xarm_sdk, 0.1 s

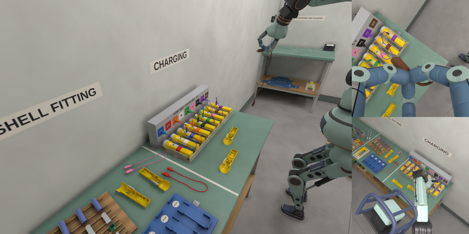R 433 222 447, 37 -25 -89, -93 -13 -35, 0, tips 0 -9 131, 8 1 133, -8 1 133. Base. Camera 207 1292 679, 52 -67 -53, -80 -59 -4
arm.set_servo_cartesian([433.1, 221.6, 446.8, -158.8, -16.5, -88.3])
arm.set_gripper_position(1)
arm.move_thumb(0.0, -8.8, 130.7)
arm.move_index(7.6, 1.3, 133.1)
arm.move_middle(-7.5, 1.2, 133.1)
base.move(0.0, 0.0, 0.0)

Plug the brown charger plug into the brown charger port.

arm.set_servo_cartesian([434.9, 219.5, 455.2, -158.7, -16.7, -88.4])
arm.set_gripper_position(0)
arm.move_thumb(0.0, -2.2, 126.2)
arm.move_index(-7.8, -4.4, 121.0)
arm.move_middle(7.9, -4.7, 121.2)
base.move(0.0, 0.1, 0.0)
